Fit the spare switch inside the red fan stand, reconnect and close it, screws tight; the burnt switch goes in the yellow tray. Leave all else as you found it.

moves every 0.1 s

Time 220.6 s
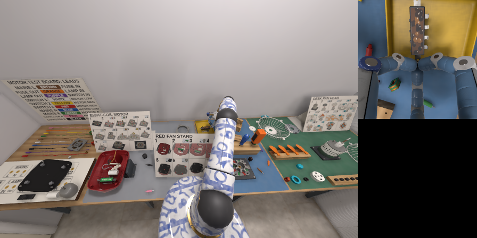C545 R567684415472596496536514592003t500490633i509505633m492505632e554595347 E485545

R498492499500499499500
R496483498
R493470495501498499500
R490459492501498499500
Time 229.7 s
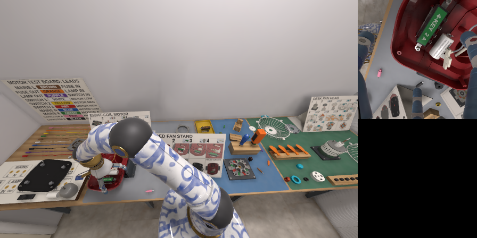C545 R407668310500600500495500600140t500423648i568539648m432539648e471556293 E485545

hold
Rt500498500
hold
R501499500t500506500i498499500m502499500
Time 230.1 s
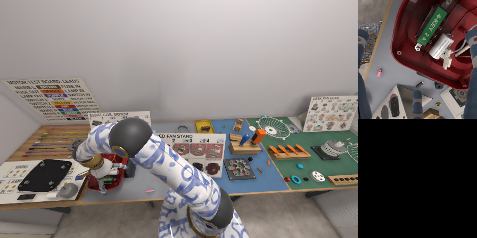C545 R407668310500600500495500600142t500418647i571541647m429541647e471556293 E485545

R507495502500499500500t500513500i493496500m507496500
R515490504500497500500i490494500m510494500
R527482507500493500500t500509499i491495499m510494499
R538475510500490500500t500506499i492495499m509495499
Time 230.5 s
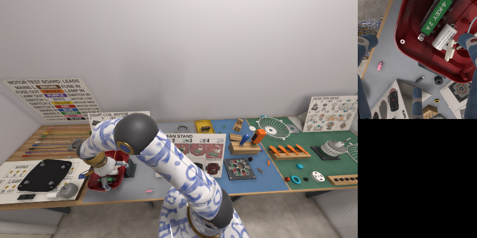C545 R414663311500600500490500599124t500431647i561535647m439535647e477551294 E485545

R545470512500488500500t500505500i491495500m510494500
R548469512500488499500t500505500i490494500m511494500
R548470512500488499500t500505500i490494500m511494500
R547470512500488499500t500507500i490494500m511494500
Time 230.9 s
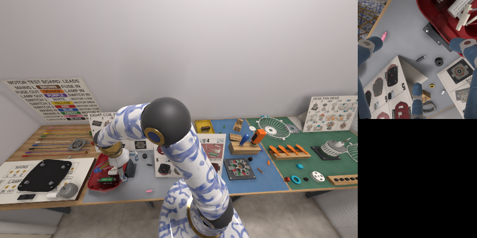C545 R433651317499600501472499596102t500438646i550529647m451528646e496539291 E485545

R548469513500488499500t500508500i490494500m511494500
R548468512499488498500t500508500i490494500m505497500
R548469512499488498500t500508500i496498500m504497500
R547470512500488499500t500508500i496498500m503498500
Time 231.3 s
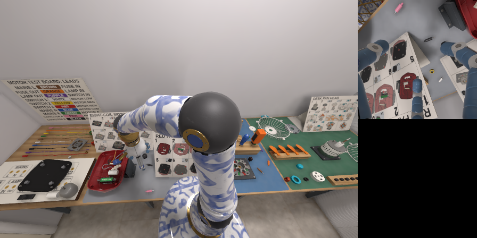C545 R454637322499600500455499589081t500447646i540523647m460523646e513532282 E485545

R548473512500488499500t500509500
R550478513500488498500t500505500
R552486514499487498500t500505500
R555493514499487499500i495497499m505497499
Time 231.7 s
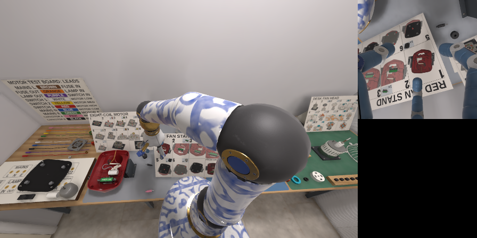C545 R475628328499600500439499580072t500455646i538522647m462522647e525530272 E485545

R556497514500488499500t500502500i499499500m501500500
R556499515500488499500
R556500516500488499500
R555499516500488498500
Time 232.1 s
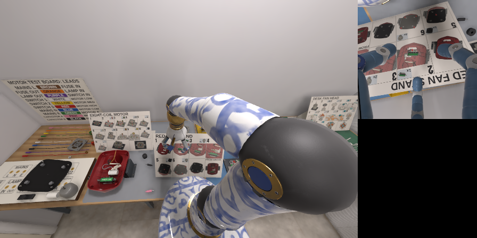C545 R499627334498600500426499567069t500457646i537521647m464521646e530530266 E485545

R556499515501488498500m499500500
R556499515501488499500
R557499515500488499500
R556499515500488499500
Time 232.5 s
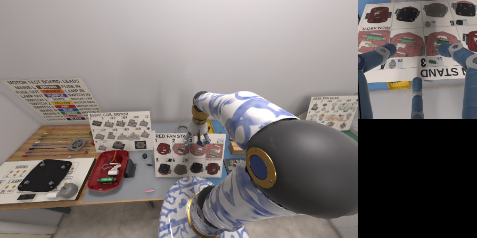C545 R523627340499600500415499553069t500457646i537521647m463521646e532530266 E485545

R556499515500488498500
R556500515500488498500
R557499516501488499500
R557499516501488499500
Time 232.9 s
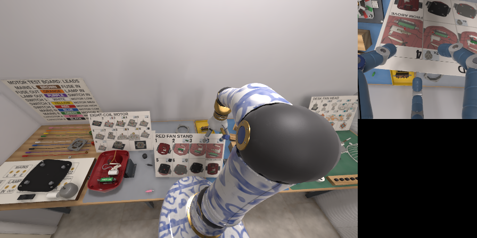C545 R547627347499600500407499536069t500457646i537521647m463521646e531530274 E485545

R557499515501488498500
R557500516501487498500
R557500516501487499500
R557501515500488499500
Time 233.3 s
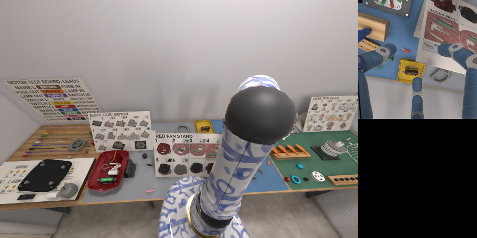C545 R568627352499600500402499521069t500457646i537521647m463521646e532532289 E485545

R557502515500488498500
R556504516501488498500
R557506516501488499500
R556508515501488499500
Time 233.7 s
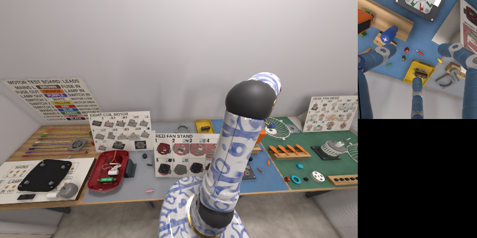C545 R595628360499600500400499501069t500457646i537521647m463521646e540539306 E485545

R556510515501488499500
R556511515501487499500
R555511515501488499500
R550510514501489498500
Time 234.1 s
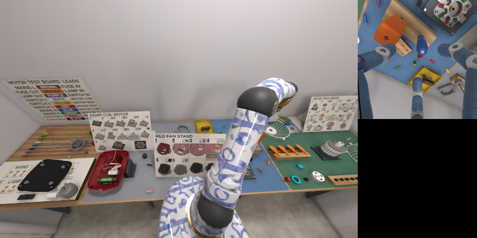C545 R619633366499600499402499482069t500457646i537521647m463521646e555551318 E485545

R537508510501492498500
R524505507501495499500
R512502504501497499500
R504501501
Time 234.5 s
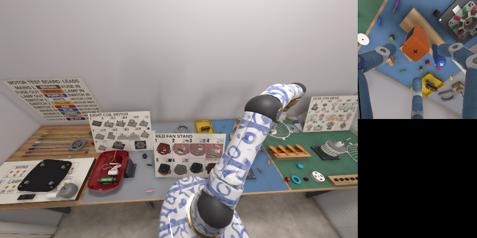C545 R630635369500600500404500474069t500457646i537521647m463521646e564559322 E485545

hold
R500500500500500500500
hold
hold
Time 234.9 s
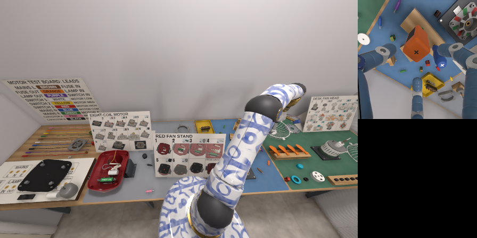C545 R630636369500600500404500473069t500457646i537521647m463521646e564559322 E485545

R500505499t500502500i499499500m501499500
R501512499t500504500i494497499m506497500
R501526499t500502500i499499500m501499500
R501540500t500505499i493496499m507496499
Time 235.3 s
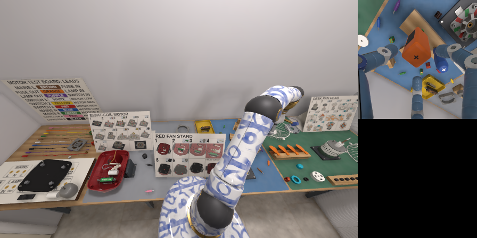C545 R631642368500600500404500473063t500459646i534519646m466519647e565560323 E485545

R500548500t500499500i502501500m498501500e503514511
R500551500t500499500m498501500
R500543500
R501532500
